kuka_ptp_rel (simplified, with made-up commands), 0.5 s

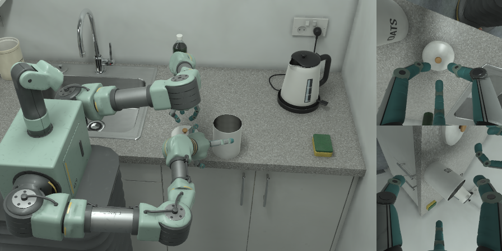R joints 81 -2 -92 98 -155 58 -143, 474 275 1047, 37 72 -58, 27 52 81, 142, tips 0 -81 146, 70 41 147, -70 40 147. L joints 106 -10 105 117 56 86 100, 367 448 1024, 0 0 -100, -67 -74 0, 40, tips 0 28 147, 24 -14 147, -24 -14 146. Torso joints 426. Camera 530 -903 2174, -8 75 -66, 100 9 -2

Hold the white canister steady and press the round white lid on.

R: PTP_REL {A1 -2.63, A2 -11.17, A3 -3.87, A4 -22.82, A5 7.35, A6 -13.00, A7 -3.54}
L: PTP_REL {A1 -8.05, A2 0.82, A3 3.43, A4 -0.91, A5 9.98, A6 -1.49, A7 -1.66}
SET_torso({t1 0.9})
